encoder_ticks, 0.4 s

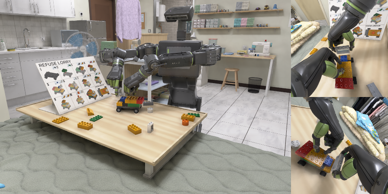R joints 77 63 -72 114 63 -69 43, 501 -253 218, 0 2 -100, 99 17 0, 39, tips 15 10 124, 15 83 125, 6 45 63, -10 43 56, -22 42 51. L joints 92 0 -95 61 116 -49 0, 498 -178 213, -32 -18 -93, -51 86 1, 5, tips 15 -32 125, 15 -61 125, 6 -43 75, -10 -40 66, -22 -39 60. Torso joints 303. Base. Camera 1510 266 529, -90 -32 -29, -34 94 0
2925,2770,1227,3347,2770,1261,2535,39,15,10,124,15,83,125,6,45,63,-10,43,56,-22,42,51,3090,2053,962,2747,3367,1489,2043,5,15,-32,125,15,-61,125,6,-43,75,-10,-40,66,-22,-39,60,303,0,0,2048

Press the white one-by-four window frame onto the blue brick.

2904,2768,1218,3347,2745,1281,2537,23,16,32,121,17,61,122,6,44,63,-10,44,55,-21,41,52,3073,2046,959,2743,3358,1498,2036,6,15,-32,125,15,-62,125,6,-43,75,-10,-40,66,-21,-39,60,303,0,0,2048
